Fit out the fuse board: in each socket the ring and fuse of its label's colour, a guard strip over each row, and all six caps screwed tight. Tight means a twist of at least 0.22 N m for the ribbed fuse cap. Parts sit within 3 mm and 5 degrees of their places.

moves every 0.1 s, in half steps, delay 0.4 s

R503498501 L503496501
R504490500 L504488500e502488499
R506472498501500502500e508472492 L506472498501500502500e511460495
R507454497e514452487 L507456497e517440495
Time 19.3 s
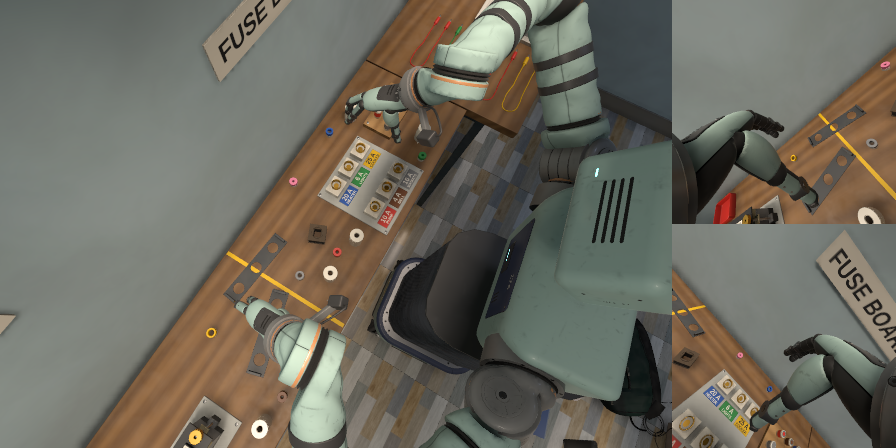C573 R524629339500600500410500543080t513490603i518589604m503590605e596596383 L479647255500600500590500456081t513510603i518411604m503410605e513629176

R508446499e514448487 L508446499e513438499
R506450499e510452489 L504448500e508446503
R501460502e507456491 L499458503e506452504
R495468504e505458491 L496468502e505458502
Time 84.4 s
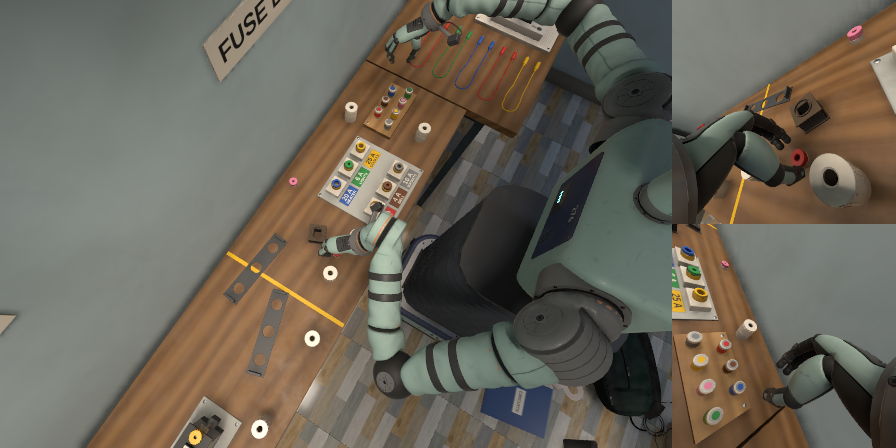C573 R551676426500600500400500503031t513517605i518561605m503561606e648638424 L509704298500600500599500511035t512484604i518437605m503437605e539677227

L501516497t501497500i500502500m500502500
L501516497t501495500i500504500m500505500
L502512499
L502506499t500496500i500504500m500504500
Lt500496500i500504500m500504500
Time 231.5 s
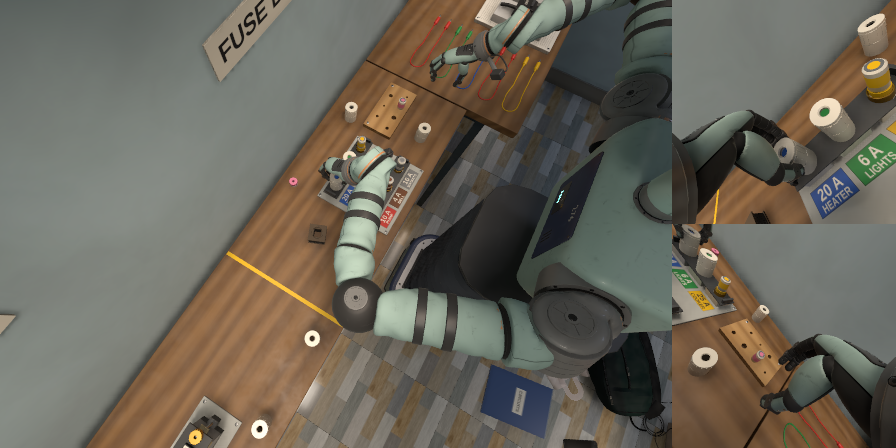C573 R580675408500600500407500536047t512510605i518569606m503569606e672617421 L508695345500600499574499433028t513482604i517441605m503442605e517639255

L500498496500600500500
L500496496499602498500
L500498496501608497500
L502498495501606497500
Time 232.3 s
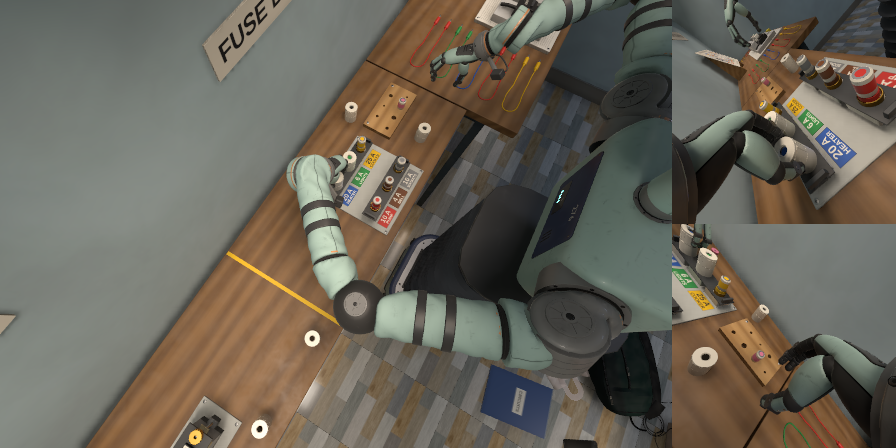C573 R580675409500600500407500536047t512510605i518569606m503569606e672617421 L508695344499600500432500427027t518480604i516439606m502443605e519643263

L502496495500510500500t487479493
L500496496498504501500
Lt485479492i501519494
hold
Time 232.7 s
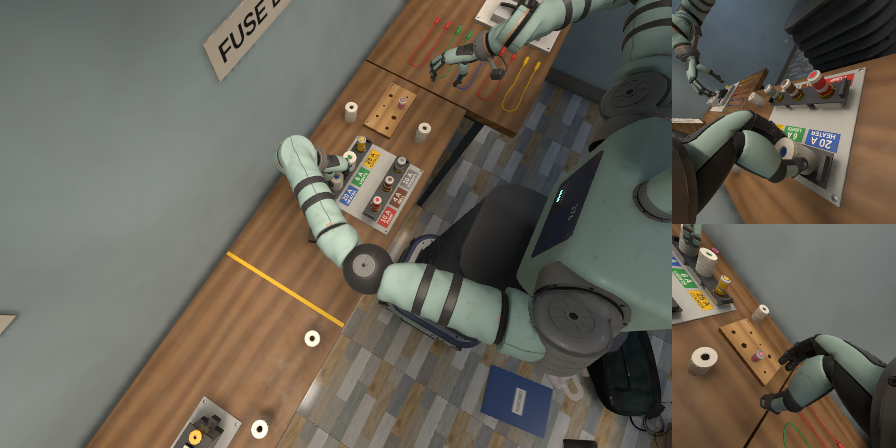C573 R580675408500600500407500536047t512510605i518569606m503569606e672617421 L508695344500600501409501459026t520480604i516441606m502443605e522642275

hold
Lt495487497i501512497m501505498
L500494496t498498500i500502500m500501500
Lt500501500i499499500m500499500
Lt499502500i499499500m500499500
Lt499502500i500499500m500498500
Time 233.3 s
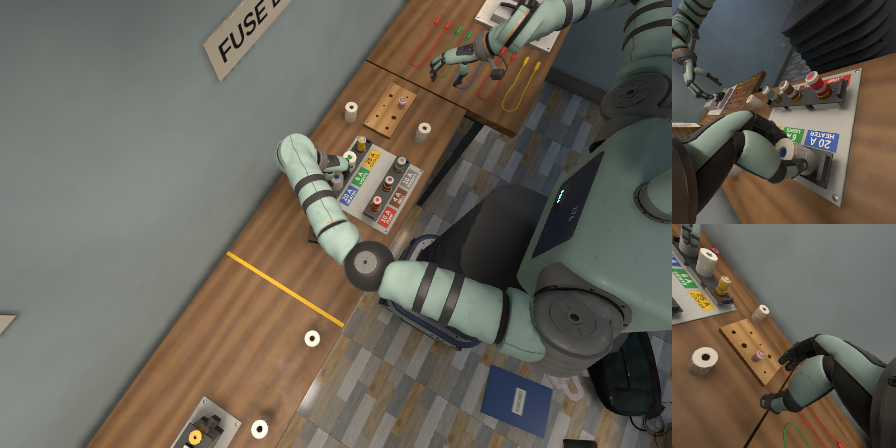C573 R580675409500600500407500536047t512510605i518569606m503569606e672617421 L508695344500600500408500460026t521480604i517440606m503442605e523642276

Lt499503500i500499500m500498500
Lt497507500i501494499m501493499
L503488496t495508500i501492499m501490499
L503474496t494501500i501499499m501498499
L502458490500492500500t495503500i501498500m500497500
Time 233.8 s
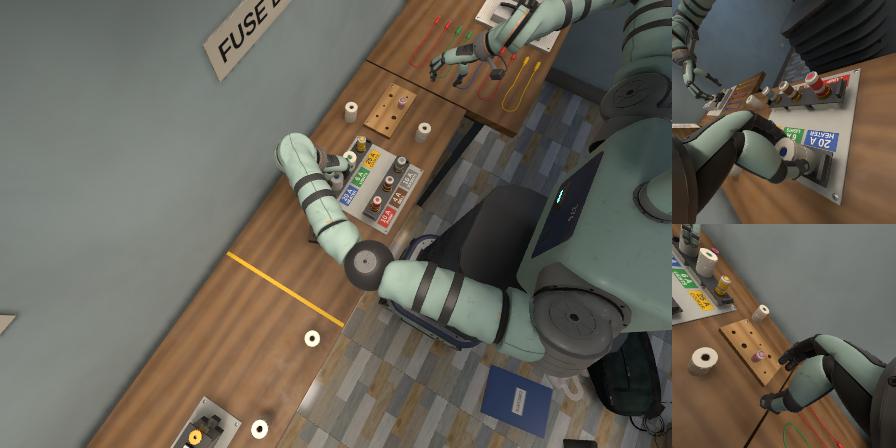C573 R580675408500600500407500536047t512510605i518569606m503569606e672617421 L508695344500600500408500461032t520483604i516437606m502439606e523642276

L500444479500482500500t497502500
L497452456500474500500e474478425
L492474434502468499500t499502500e475486402
L489490420501466497500
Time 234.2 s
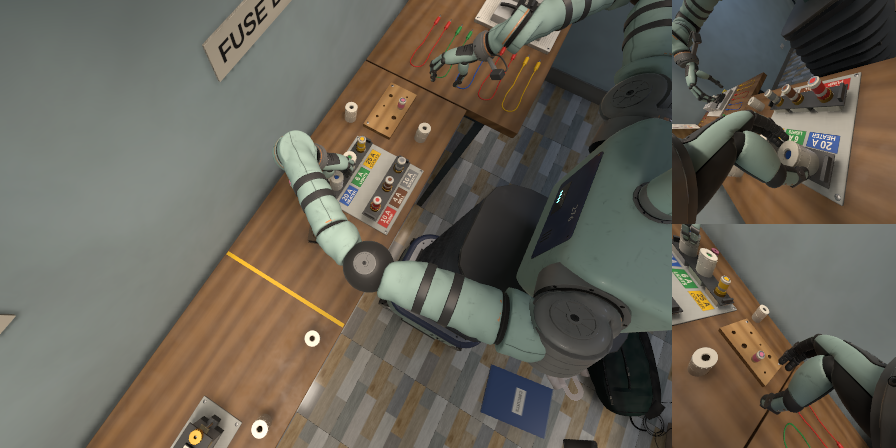C573 R580675409500600499407500536047t512510605i518569606m503569606e672617421 L508688343500600500410499457043t514488604i517432605m503432605e521640273

L491496414499464498500
L491498414500464500500
L490498417502466499500
L490498417501466497500
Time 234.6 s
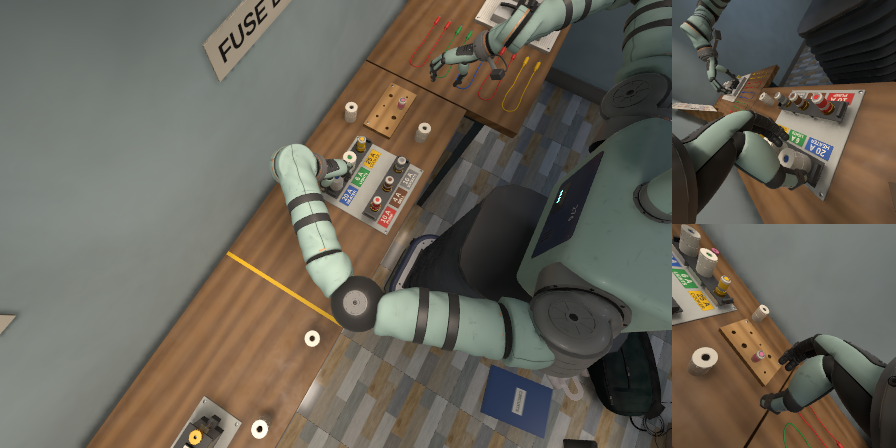C573 R580675408500600500407500536047t512510605i518569606m503569606e672617421 L506684331500600500421500439047t513490604i518431605m503431605e516636253

L490498417499464498500
L490498417499464498500
L490498417500466500500
L492498416500466500500
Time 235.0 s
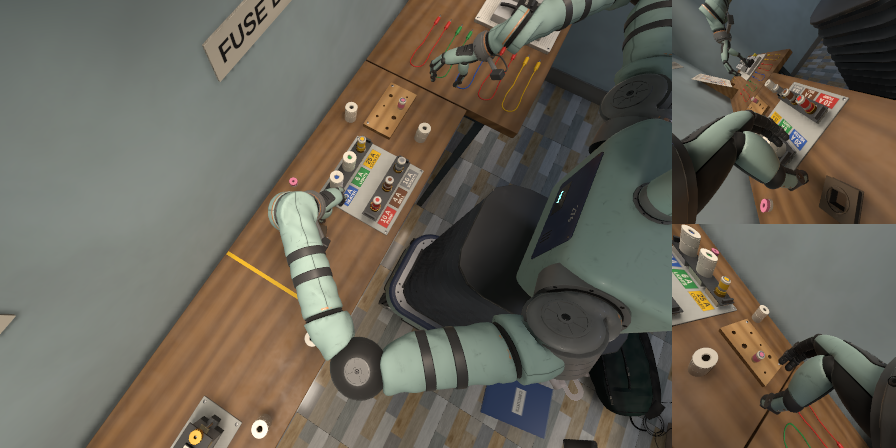C573 R580675408500600500407500536047t512510605i518569606m503569606e672617421 L504684311500600500443500418047t513491604i518431605m503431605e518635229

L490498417499466498500
L490498417499466498500
L491498419500464500500
L491498419500464500500
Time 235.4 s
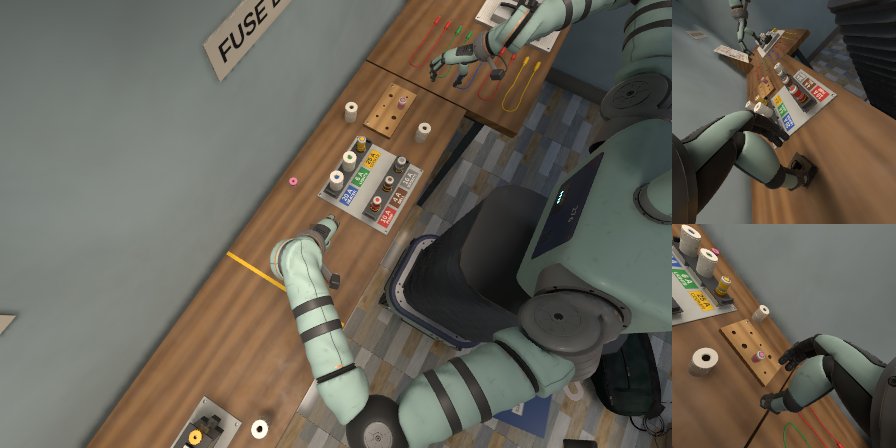C573 R580675408500600500407500536047t512510605i518569606m503569606e672617421 L502684294499600500465500406047t513491604i518431605m503431605e525630210

L491496419500466500500
L490498417500466500500
L490498417500466500500
L491496419497466499500
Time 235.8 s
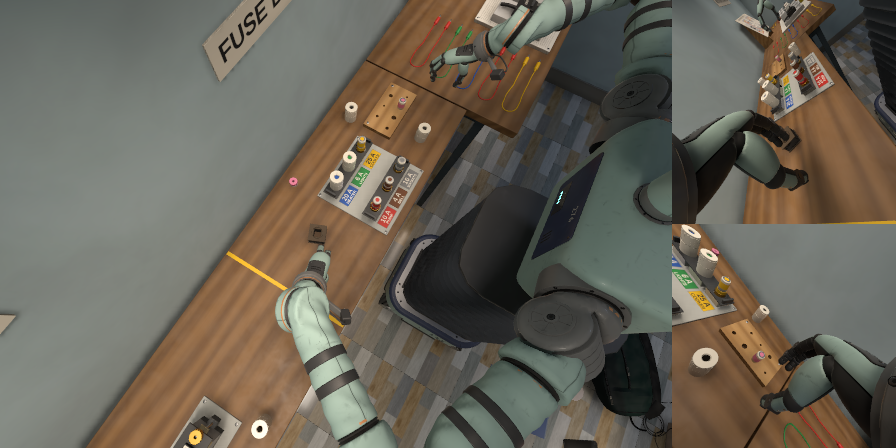C573 R580675408500600500407500536047t512510605i518569606m503569606e672617421 L499684274500600500495500400047t513491604i518431605m503431605e535621196

L493498418497466499500
L493508422500466500500
L493520431500466500500
L495530453500472500500
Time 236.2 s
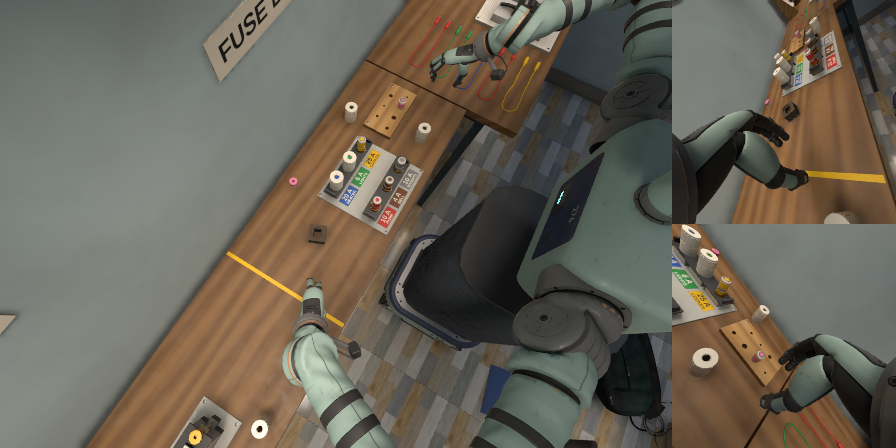C573 R580675408500600500407500536047t512510605i518569606m503569606e672617421 L497684258500600500518500402047t513491604i518431605m503431605e545609188

L498536479500480500500
L501530493498488501500
L501520497
L504514498
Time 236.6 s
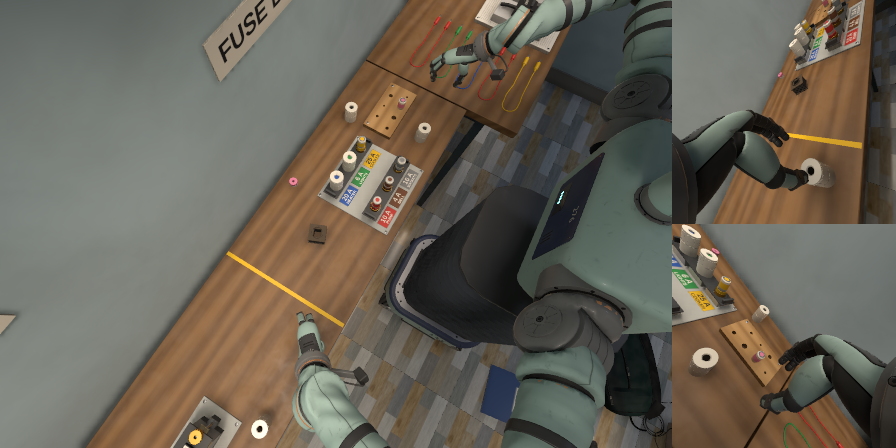C573 R580675408500600500407500536047t512510605i518569606m503569606e672617421 L495689244500600500543500410047t513491604i518431605m503431605e551603187

L504512500500500500500
L503506501
L502500499
hold
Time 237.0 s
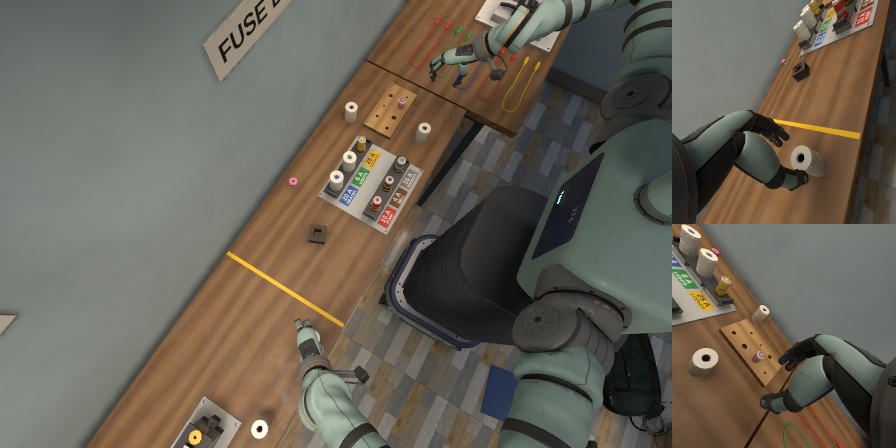C573 R580675408500600500407500536047t512510605i518569606m503569606e672617421 L495694243500600500546500411047t513491604i518431605m503431605e549606187

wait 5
L503496501
hold
hold
L502506499
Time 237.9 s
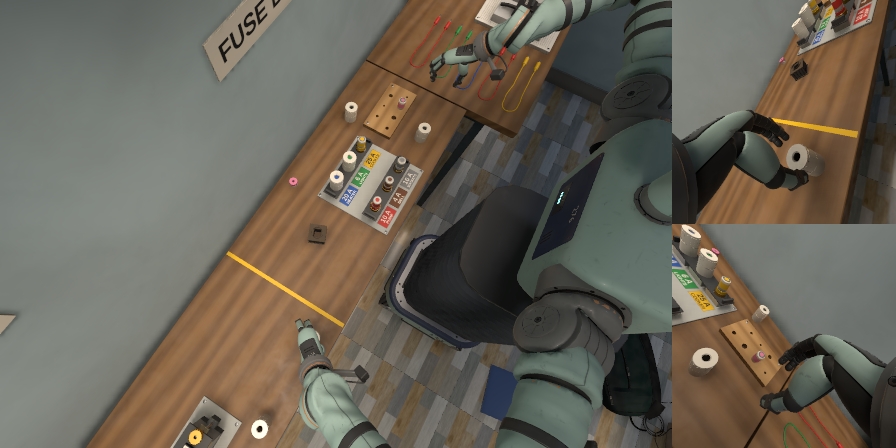C573 R580675408500600500407500536047t512510605i518569606m503569606e672617421 L495695243500600500546500411047t513491604i518431605m503431605e549606187

L502516499
L501522502
L501526502t500497500i500503500m500502500
L501522502t500494500i500505500m500505500
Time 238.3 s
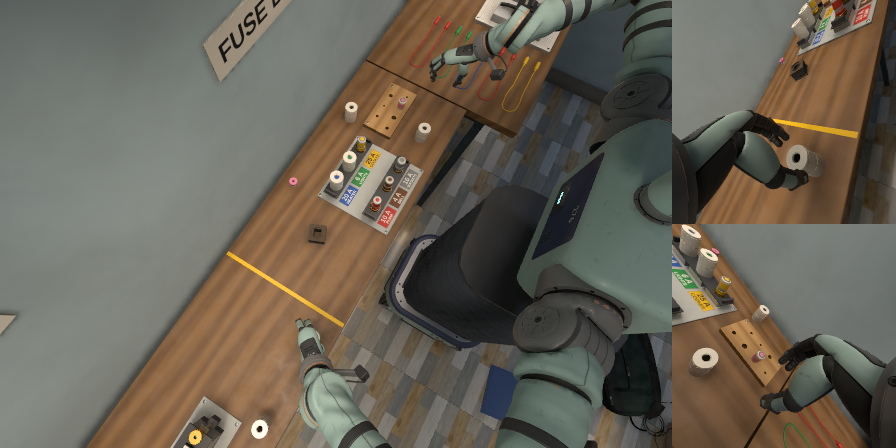C573 R580675408500600500407500536047t512510605i518569606m503569606e672617421 L495696243500600500546500411047t513491604i518431605m503431605e549607187

L503512501i500505500
L503504501t500495500i500505500m500505500
Lt500496500i500505500m500505500
L502496499t499496500i500505500m500505500
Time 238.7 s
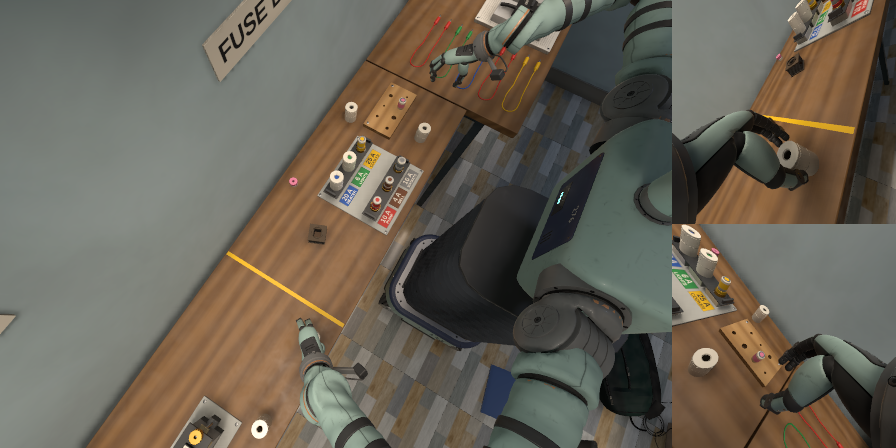C573 R580675408500600500407500536047t512510605i518569606m503569606e672617421 L495702244500600500546500411043t513488604i518433605m503433605e547612187

Lt499496500i500505500m500505500
Lt500501500i500505500m501500500
Lt501492499i500505499m501502500
Lt502482495i500510497m500505498
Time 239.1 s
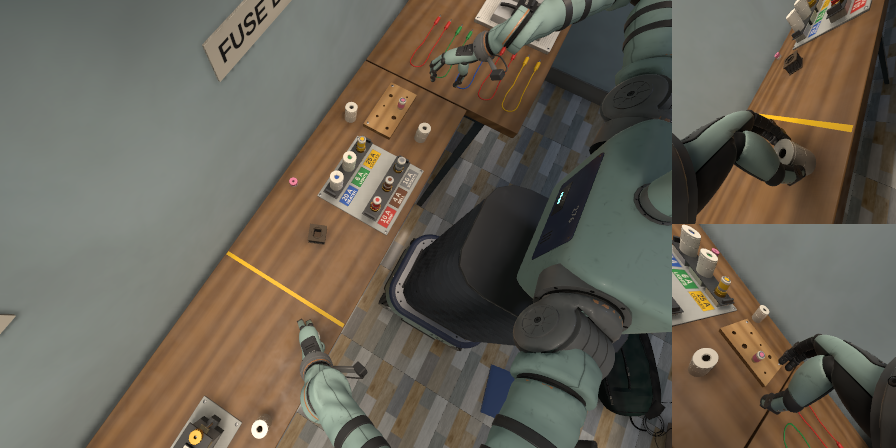C573 R580675408500600500407500536047t512510605i518569606m503569606e672617421 L495702244500600500546500411032t513484605i518440605m503439605e547612187

Lt502477494i499512496m500506498
L502494499t501483496i499509497m500505498
L502482499500498500500t501483496i499511497m500507498
L504466503500496500500
